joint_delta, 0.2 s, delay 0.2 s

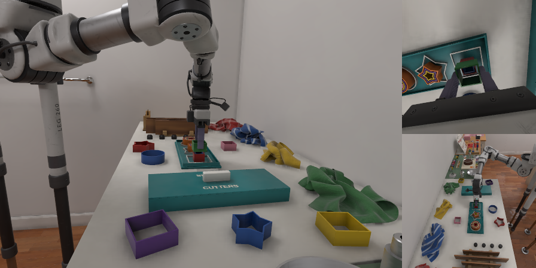R joints 7 105 -103 114 -81 72 80, 545 333 72, 0 0 -100, 40 -92 0, 45. Torso joints 636. Base. Camera 727 -426 272, -22 95 -21, 97 23 4

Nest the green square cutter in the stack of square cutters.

R496497495498496497502497 B500500500
